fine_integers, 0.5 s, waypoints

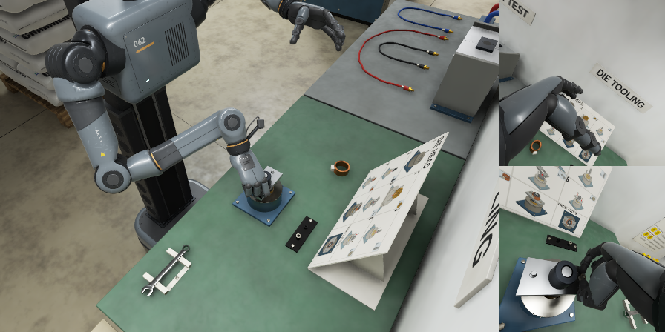R 480 -42 94, 1 0 -100, 91 -42 1, 1, tips 14 34 107, 25 59 108, 6 43 70, -13 40 62. L 468 230 444, 61 -75 -27, -78 -62 -3, 96, tips 17 13 122, 29 -106 123, 6 -107 125, -18 -107 121. Base. Camera 871 -519 918, -43 49 -76, 78 63 -3
47961,-4249,9380,26402,16914,217,120,1396,3363,10681,2509,5935,10806,560,4332,6966,-1320,4017,6193,46777,23023,44416,19380,-9638,15001,9600,1685,1265,12195,2906,-10596,12350,560,-10688,12460,-1799,-10704,12098,0,0,0

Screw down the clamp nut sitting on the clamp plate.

48245,-4293,9246,15289,27308,75,0,1857,4164,10411,2464,5340,10534,560,4373,7336,-1317,4059,6535,46795,22828,44454,19393,-9653,14999,9600,1683,1261,12197,2905,-10594,12350,560,-10686,12460,-1800,-10705,12098,5,-1,-4
